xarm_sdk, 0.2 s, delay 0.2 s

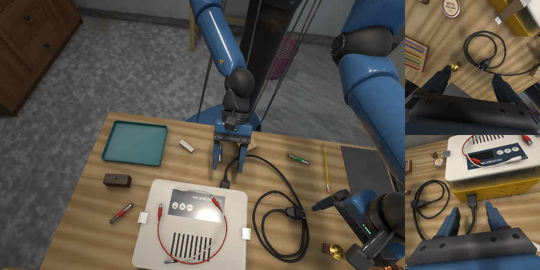R 445 145 93, 67 32 -67, 43 -90 0, 59. L 479 409 174, 3 1 -100, -54 -84 -3, 94. Base. Camera 666 175 628, -43 -23 -87, -53 85 4
right.set_servo_cartesian([445.5, 145.1, 93.1, -179.6, -48.2, 25.2])
right.set_gripper_position(529)
left.set_servo_cartesian([478.8, 409.1, 173.6, -178.6, -1.5, -33.0])
left.set_gripper_position(850)
base.move(0.0, 0.0, 0.0)

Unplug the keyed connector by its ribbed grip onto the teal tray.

right.set_servo_cartesian([449.2, 147.1, 90.2, -179.7, -48.1, 24.7])
right.set_gripper_position(502)
left.set_servo_cartesian([478.6, 409.1, 173.7, -178.6, -1.5, -33.0])
base.move(0.0, 0.1, 0.0)
